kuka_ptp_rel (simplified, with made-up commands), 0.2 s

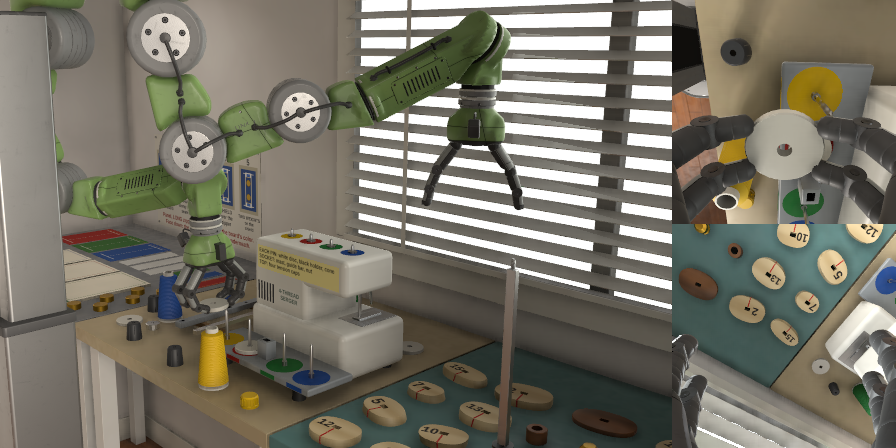R joints 36 11 86 19 110 160 -52, 475 -480 364, 0 0 -100, -59 81 0, 126, tips 18 -74 147, 18 74 147, -18 74 147, -18 -74 147. L joints -58 -37 54 86 133 126 13, 249 -53 119, 6 -1 -100, 100 0 6, 42, tips 19 30 132, 18 -28 132, -18 -28 132, -18 29 132. Torso joints 831. Base. Camera -572 -1255 606, 67 71 -22, 73 -69 1

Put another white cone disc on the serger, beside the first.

R: PTP_REL {A1 -0.01, A2 -0.06, A3 0.08, A4 0.00, A5 -0.02, A6 0.02, A7 -0.01}
L: PTP_REL {A1 -3.22, A2 8.27, A3 -1.33, A4 -6.22, A5 -1.44, A6 -0.05, A7 2.94}
L: GRIP(27.1)
